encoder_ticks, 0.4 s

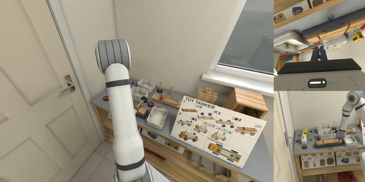R joints 36 30 139 53 -41 1, 365 -369 886, 12 -74 -66, 98 1 17, 7. Torso joints 491. Base. Head -51 39. Camera -22 83 1534, 49 -60 -63, -78 -63 0
2460,2390,3624,2649,1577,2062,7,491,0,0,2048,1469,2491

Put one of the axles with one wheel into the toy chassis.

2464,2441,3609,2597,1566,1969,0,491,0,0,2048,1469,2491
